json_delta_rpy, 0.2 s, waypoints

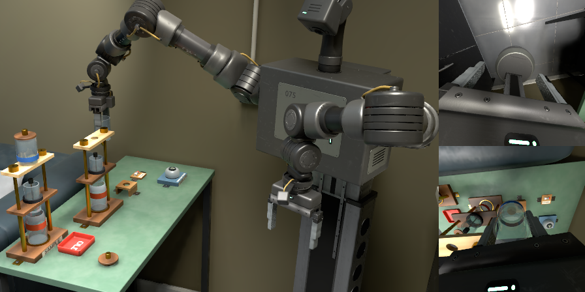R 310 -724 267, 0 0 -100, -83 -55 0, 57. L 364 129 234, 0 0 -100, 0 -100 0, 110. Base. Camera 1233 664 853, -69 -62 -37, -68 73 3

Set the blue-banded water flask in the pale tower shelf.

{"right": {"position": {"x": 32.2, "y": -5.9, "z": 43.7}, "rotation": {"roll": 0.0, "pitch": 0.0, "yaw": 2.0}, "grip": 0.43}, "left": {"position": {"x": 0.0, "y": 0.2, "z": -0.2}}}
